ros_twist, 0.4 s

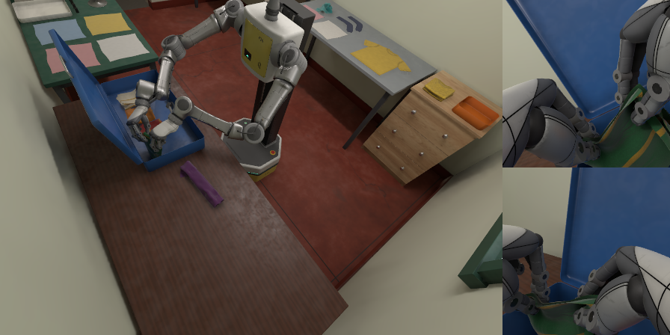R 807 85 894, 5 64 -77, 93 25 27, 0, tips 17 43 134, 25 59 135, 7 60 135, -11 45 63. L 788 158 893, 37 10 -92, -89 -24 -38, 0, tips 17 -40 136, 26 -54 136, 8 -54 137, -11 -47 60. Base. Camera 920 849 1776, -42 -35 -84, -79 60 14

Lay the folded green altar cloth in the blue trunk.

right_twist: {linear: {x: -0.037, y: -0.009, z: -0.041}, angular: {x: -0.05, y: 0.07, z: -0.01}}
right_gripper: {position: 0.000}
right_thumb: {thumb_x: 0.000, thumb_y: 0.000, thumb_z: 0.000}
right_index: {index_x: 0.000, index_y: 0.000, index_z: 0.000}
right_middle: {middle_x: 0.000, middle_y: 0.000, middle_z: 0.000}
right_ring: {ring_x: 0.000, ring_y: 0.000, ring_z: 0.000}
left_twist: {linear: {x: -0.035, y: -0.011, z: -0.039}, angular: {x: 0.00, y: 0.02, z: 0.00}}
left_gripper: {position: 0.000}
left_thumb: {thumb_x: 0.000, thumb_y: 0.000, thumb_z: 0.000}
left_index: {index_x: 0.000, index_y: 0.000, index_z: 0.000}
left_middle: {middle_x: 0.000, middle_y: 0.000, middle_z: 0.000}
left_ring: {ring_x: 0.000, ring_y: 0.000, ring_z: 0.000}
cmd_vel: {linear: {x: 0.000, y: 0.000}, angular: {z: 0.000}}
